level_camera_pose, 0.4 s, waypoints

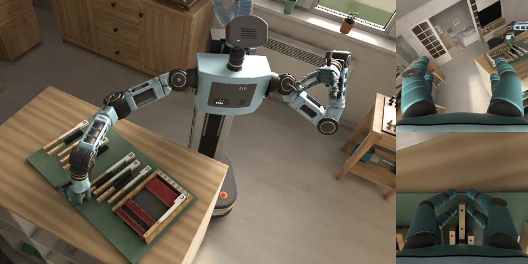R -330 1146 580, -19 95 -23, -77 0 64, 16, tips 19 -16 131, 19 16 131, -19 17 131, -19 -17 131. L 531 744 874, -60 8 -79, -70 42 58, 112, tips 19 66 131, 19 -66 131, -19 -66 131, -19 66 131. Base. Camera 1184, 9 76 64, 99 -12 0
R417786395481595477423500564016t500500500i500500500m500500500r500500500 L633686468440508421430542558112t500500500i500500500m500500500r500500500 B500500500

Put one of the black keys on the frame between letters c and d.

R422780401478594473423500564016t500501500i500499500m500499500 L633686469440508421430542558112
